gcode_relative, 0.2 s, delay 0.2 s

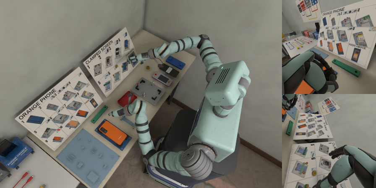R 545 -225 228, 50 -3 -87, 69 62 37, 81, tips 13 -9 103, 18 88 104, 3 88 105. L 530 87 112, 44 -30 -85, -56 -83 0, 11, tips 14 -23 91, 14 -55 92, 5 -37 54. Base. Camera 251 484 1105, 16 -50 -85, -91 -41 7

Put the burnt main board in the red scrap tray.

T2 G91 G1 X-7.4 Y-42.8 Z-2.0 A0.1 B0.0 C-3.1 S7.3
T2 M100 (thumb) -0.2 -1.0 0.1
